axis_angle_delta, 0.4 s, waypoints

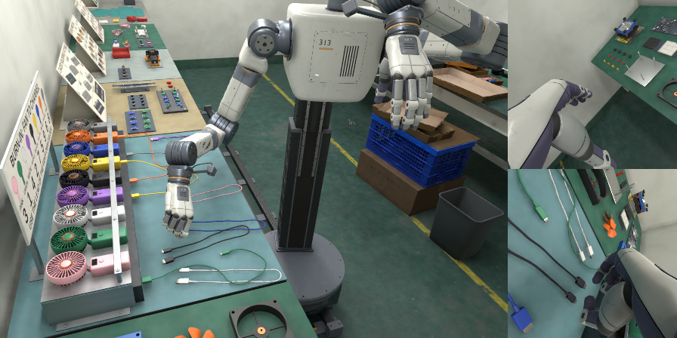R 484 -474 62, 17 -38 -91, 91 41 0, 10, tips 17 29 107, 17 65 108, 7 43 74, -10 40 66, -22 39 59. L 607 -16 498, 0 0 -100, -100 0 0, 96, tips 15 12 123, 21 -106 124, 4 -106 125, -13 -107 122, -28 -104 102. Base. Camera 1285 -321 791, -84 6 -54, 4 100 5

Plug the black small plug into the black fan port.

right position: 0.0 -0.6 -5.5; rotation: 0.01 0.03 -1.00 2.0; thumb: 0.0 0.0 0.0; index: 0.0 0.0 0.0; middle: 0.0 0.0 0.0; ring: 0.0 0.0 0.0; little: 0.0 0.0 0.0
left position: 0.0 0.0 0.0
base: 0.0 0.0 0.0
